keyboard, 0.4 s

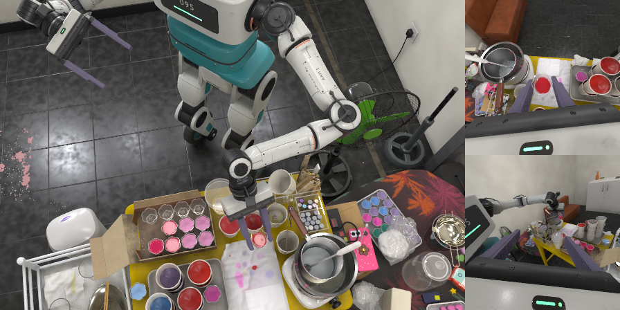R -322 899 700, 83 30 -47, -56 36 -75, 114. L 69 1127 282, 25 81 -53, -90 0 -43, 47. Camera 1347, 0 90 43, 100 0 0

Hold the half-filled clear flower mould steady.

R> d49 f42 s54 k6 e3 j1 x12 L> a16 r15 w22 e15 x2
